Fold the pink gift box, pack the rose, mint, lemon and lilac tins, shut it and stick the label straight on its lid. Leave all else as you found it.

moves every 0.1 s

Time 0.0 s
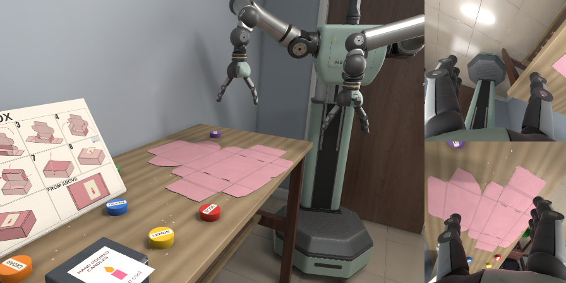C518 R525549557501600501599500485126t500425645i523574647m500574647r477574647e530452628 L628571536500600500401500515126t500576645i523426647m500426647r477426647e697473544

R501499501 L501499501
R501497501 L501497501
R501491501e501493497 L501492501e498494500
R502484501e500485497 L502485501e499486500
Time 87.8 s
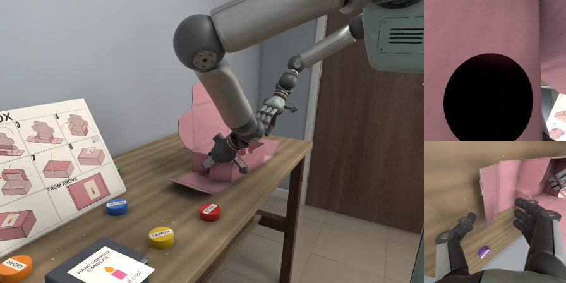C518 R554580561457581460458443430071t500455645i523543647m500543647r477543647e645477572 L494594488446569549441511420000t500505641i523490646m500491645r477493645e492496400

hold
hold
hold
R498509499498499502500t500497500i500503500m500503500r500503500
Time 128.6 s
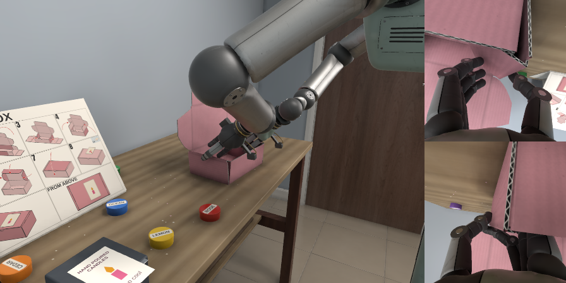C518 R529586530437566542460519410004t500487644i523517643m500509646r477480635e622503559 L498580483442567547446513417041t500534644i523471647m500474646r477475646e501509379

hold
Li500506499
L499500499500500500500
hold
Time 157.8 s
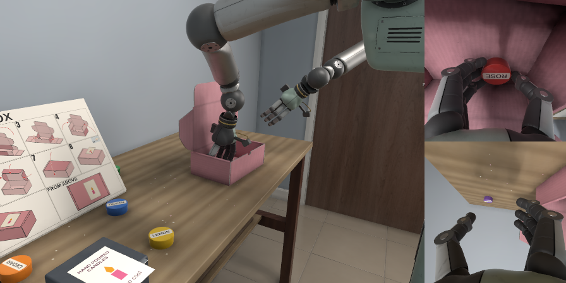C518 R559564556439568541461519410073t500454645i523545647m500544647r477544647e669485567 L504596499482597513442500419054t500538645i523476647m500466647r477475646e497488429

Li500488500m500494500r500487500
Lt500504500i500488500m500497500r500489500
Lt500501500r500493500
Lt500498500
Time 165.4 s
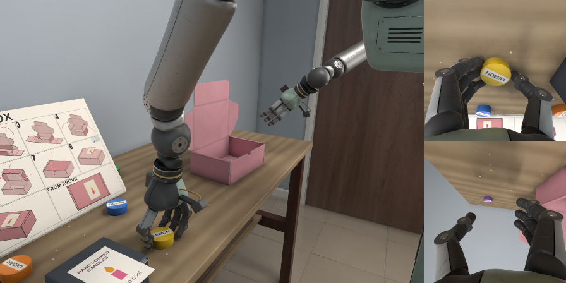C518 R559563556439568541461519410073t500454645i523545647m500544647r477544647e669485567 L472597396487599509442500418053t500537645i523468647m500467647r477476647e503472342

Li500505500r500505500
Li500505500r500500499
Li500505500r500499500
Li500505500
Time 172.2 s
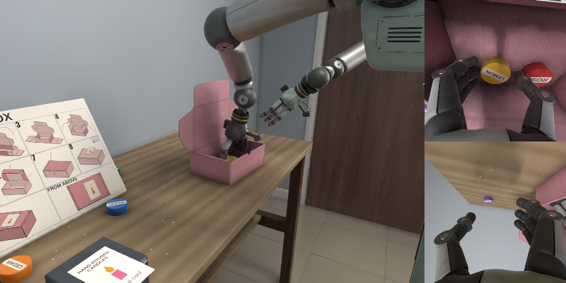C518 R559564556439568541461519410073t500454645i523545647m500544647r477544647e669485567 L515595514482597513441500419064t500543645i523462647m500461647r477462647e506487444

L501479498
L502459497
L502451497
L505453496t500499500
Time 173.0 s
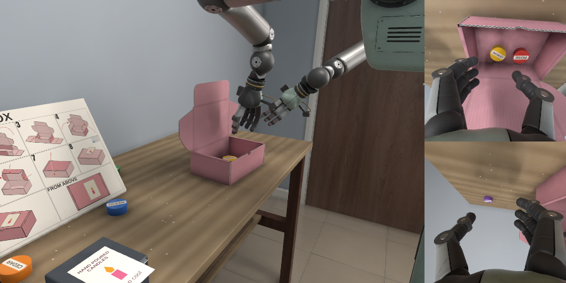C518 R559563556439568541461519410073t500454645i523545647m500544647r477544647e669485567 L526564509477596518439500420062t500541645i523462647m500461647r477462647e501466444

Re498500501 L526485487t500499500e509473513
hold
L499500498
hold
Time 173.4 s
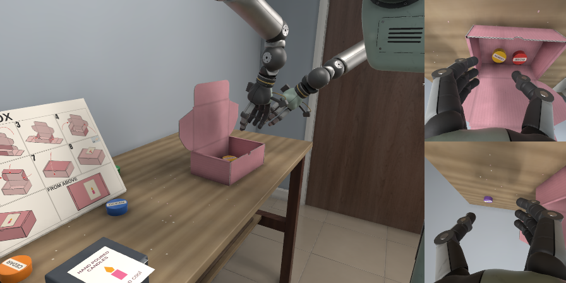C518 R559564556439568541461519410073t500454645i523545647m500544647r477544647e668485567 L530562507475595519439500421062t500540645i523462647m500461647r477462647e503459447

hold
hold
L502499499
L502499499
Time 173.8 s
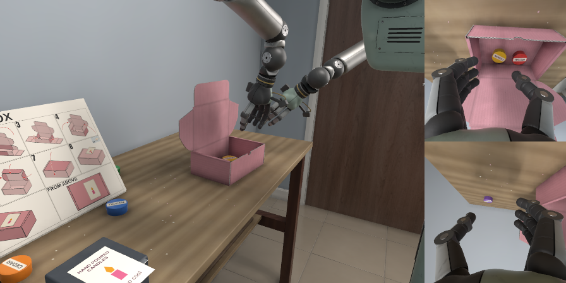C518 R559563556439568541461519410073t500454645i523545647m500544647r477544647e668485567 L531561507475595519439500421062t500540645i523462647m500461647r477462647e503459447

hold
hold
B501500499
B504503490
B511509474
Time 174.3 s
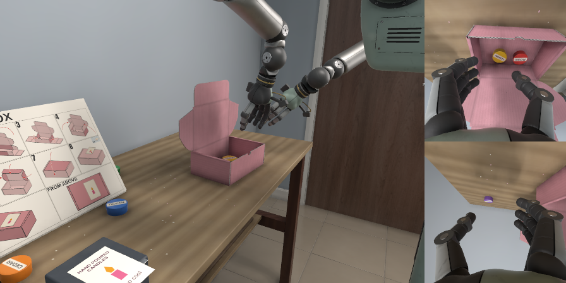C518 R560563557439568541460519410073t500454645i523545647m500544647r477544647e669485567 L531561508475595519438500421062t500540645i523462647m500461647r477462647e503459449

B519515457
B525519444
B528520438
B528520438
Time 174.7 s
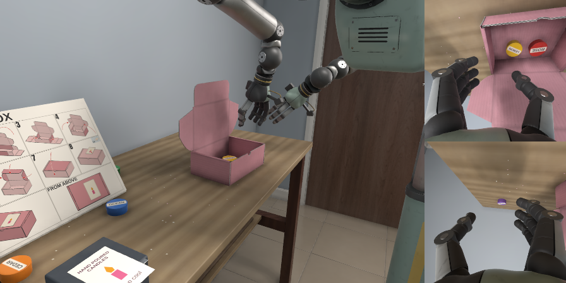C518 R567564566446568550446519418073t500454645i523545647m500544647r477544647e677485558 L531562522479595523427500432062t500540645i523462647m500461647r477462647e495459468

B524518446
B517513459
B510507476
hold
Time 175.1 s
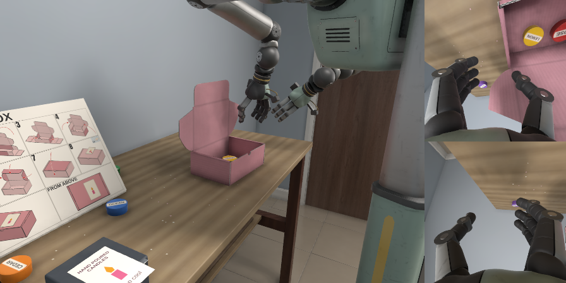C518 R575564572453568556437519425073t500454645i523545647m500544647r477544647e684485551 L534562534482595525419500442062t500540645i523462647m500461647r477462647e491459485

hold
hold
hold
hold
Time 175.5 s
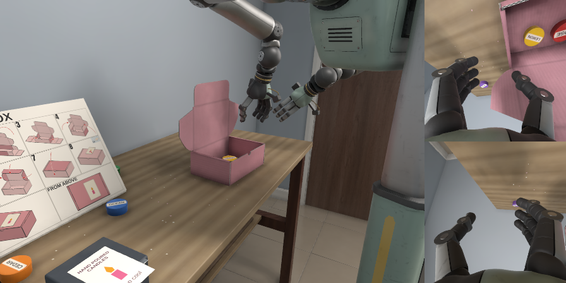C518 R576563572453568557436519425073t500454645i523545647m500544647r477544647e684485551 L535561534482595526419500442062t500540645i523462647m500461647r477462647e491459485

R499500499 L491481489500496499500t500501500i500498500m500499500r500498500e496475495
L485462478500492499500t500505500i500495500m500496500r500495500e491454488
L482454472500491499500t500507500i500493500m500493500r500492500e488449481
L482456472499491499500e486457477
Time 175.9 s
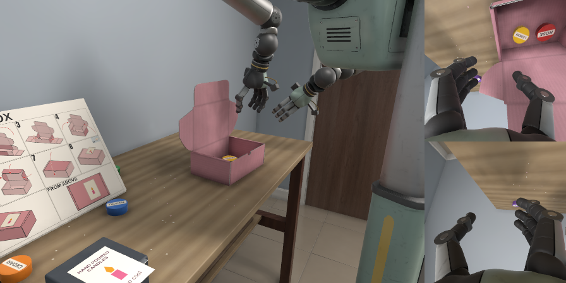C518 R576564572453568557436519425073t500454645i523545647m500544647r477544647e684485551 L529549527481595524424501435067t500543645i523458647m500458647r477458647e487444480

L480458474499490498500e490457474
L478459476499489498500e488460470
L474459477499488498500e488462465
L470458476499487498500e488462459
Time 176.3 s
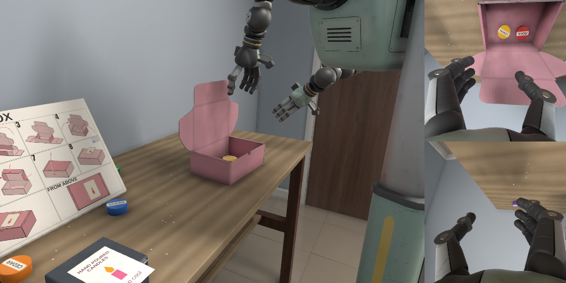C518 R576564572453568557436519425073t500454645i523545647m500544647r477544647e684485551 L520530517480596520436503423075t500547645i523455647m500454647r477454647e481426466

L466463477499485498500e486473458
L462469479499484498500e488479459
L457478483498483498500e489483461
L453486486499482497500e488494466
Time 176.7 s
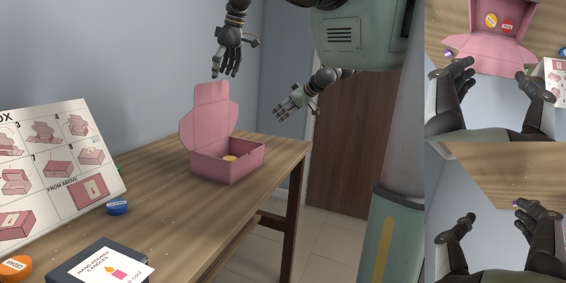C518 R576564572453568557436519425073t500454645i523545647m500544647r477544647e684485551 L506518509479597515453504412075t500547645i523455647m500454647r477454647e476415447

L450496490499481497500
L449506492499482498500
L450515493499483498500
L451521493499484498500
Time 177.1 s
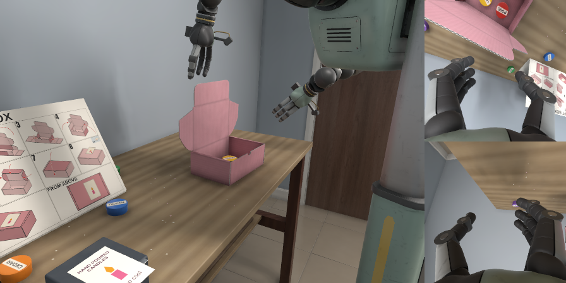C518 R576564572453568557436519425073t500454645i523545647m500544647r477544647e684485551 L481519504481598507482504402075t500547645i523455647m500454647r477454647e468420437

L454525494500486498500
L456528494500487499500
L457531493500487499500
L459532493500488499500
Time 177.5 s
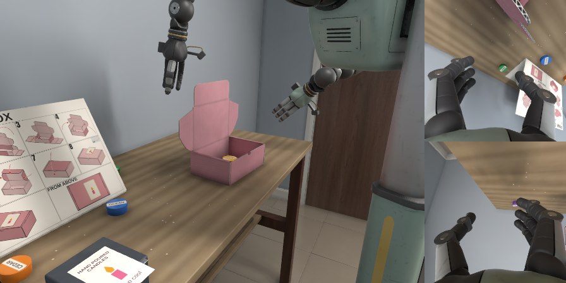C518 R576564572453568557436519425073t500454645i523545647m500544647r477544647e684485551 L461532502483598502503503400075t500547645i523455647m500454647r477454647e463430434

L461532493500489499500
L461534492500490499500e490532499
L460536491500490499500e490536498
L461536488500490498500e493533501
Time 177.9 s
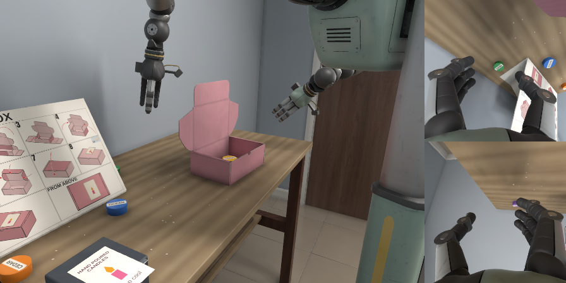C518 R576564572453568557436519425073t500454645i523545647m500544647r477544647e684485551 L444547498485599499519502402075t500547645i523455647m500454647r477454647e459443433

L462536488500491499500e495531502
L465534488500492499500e496532502
L466534488500492499500
L466536487500491499500
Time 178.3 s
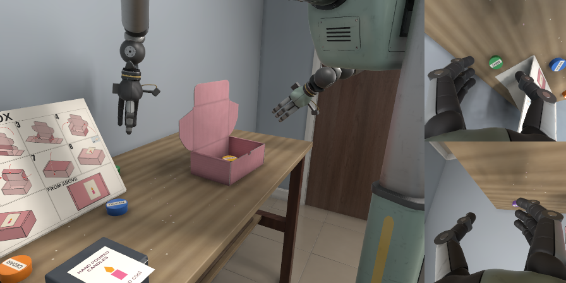C518 R576563572453568557436519425073t500454645i523545647m500544647r477544647e684485551 L427563493488599496532500405075t500547645i523455647m500454647r477454647e457456434

L465537487500491500500
L467534487500492500500
L480520492501496500500
L494506497
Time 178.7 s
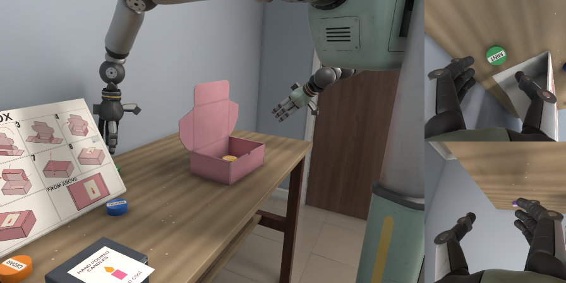C518 R575564572453568557436519425073t500454645i523545647m500544647r477544647e684485551 L414577489490599494542499409075t500547645i523455647m500454647r477454647e458467439

hold
hold
hold
hold
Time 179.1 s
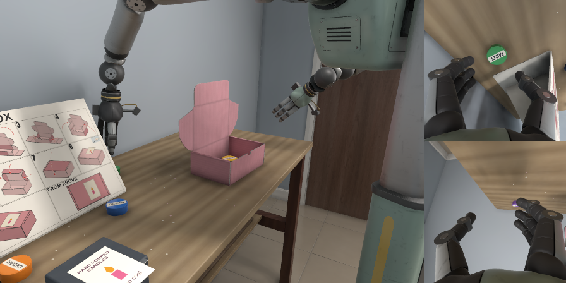C518 R576564572453568557436519425073t500454645i523545647m500544647r477544647e684485551 L414577489489599495542500409075t500547645i523455647m500454647r477454647e458467439

L500499500
L501499501
hold
R501499499 L501499499
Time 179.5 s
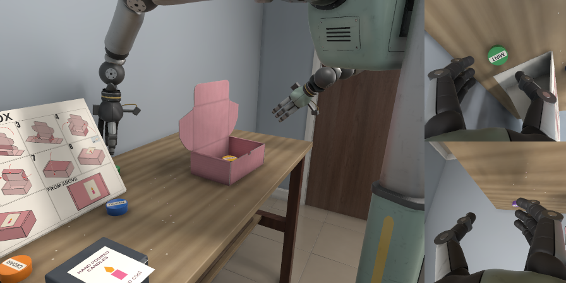C518 R576564572453568557436519425073t500454645i523545647m500544647r477544647e684485551 L414577489489599495542500409075t500547645i523455647m500454647r477454647e458467439

hold
hold
L501515497
L502531496
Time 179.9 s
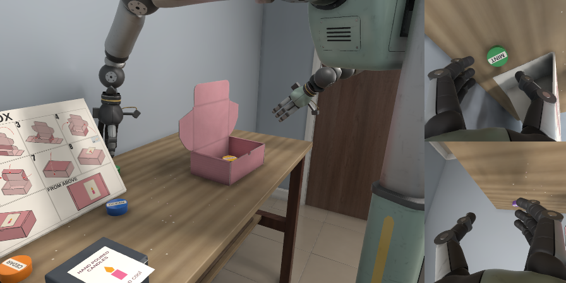C518 R576563572453568557436519425073t500454645i523545647m500544647r477544647e684485551 L414581488489599495542500409075t500547645i523455647m500454647r477454647e459468440

L502537495500499500500
L501533496500499500500
L500528496
L500522498
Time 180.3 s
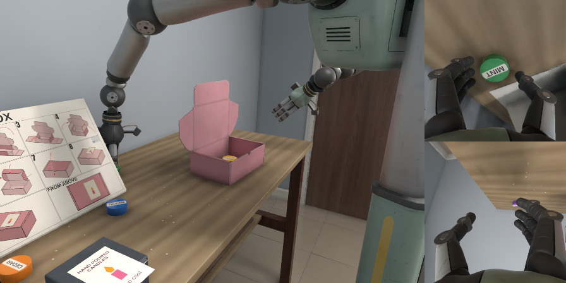C518 R576563572453568557436519425073t500454645i523545647m500544647r477544647e684485551 L414595487489599494543500410075t500547645i523455647m500454647r477454647e462479444

L500512498
hold
L501501498
Lt500498500i500502500m500502500r500502500
Lt500495500i500505500m500505500r500505500
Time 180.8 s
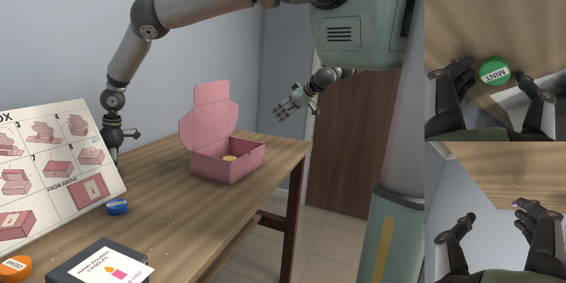C518 R576563572453568557436519425073t500454645i523545647m500544647r477544647e684485551 L414597487489599495543501410075t500547645i523455647m500454647r477454647e463481445

Li500505500
Lt500496500i500505500m500505500r500505500
Lt500496500i500505500m500505500r500505500
Lt500495500m500505500r500505500
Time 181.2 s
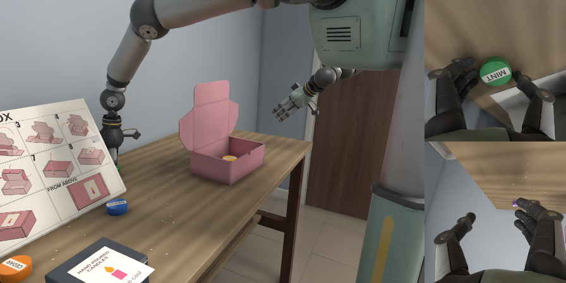C518 R576564572453568557436519425073t500454645i523545647m500544647r477544647e684485551 L413597487489599496543501410063t500542645i523457646m500461647r477461647e463481445

Li500505501m500505500r500505500
Lt500495500i500505501m500505500r500505500
Lt500495500m500505500r500505500
Lt500495500i500505500m500505500r500505500
